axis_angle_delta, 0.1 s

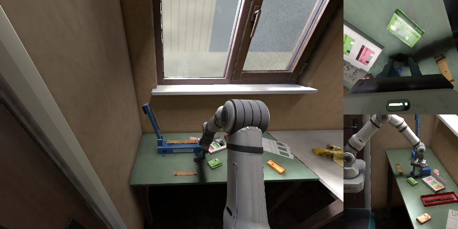R 584 21 46, -1 0 -100, -95 32 1, 42. Camera 13 163 688, 85 13 -51, 15 -99 0

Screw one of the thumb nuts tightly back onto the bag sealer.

position: 0.0 0.0 -1.1; rotation: 0.00 0.00 -1.00 3.0; gripper: 3.8
